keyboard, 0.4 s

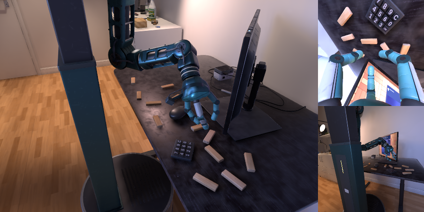R 159 419 552, 37 90 -21, 21 14 97, 46, tips 0 -31 153, 27 16 153, -27 16 153. Base. Camera 1282, 0 55 84, 100 0 0

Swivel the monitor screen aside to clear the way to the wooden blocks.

> d38 r2 s27 q2
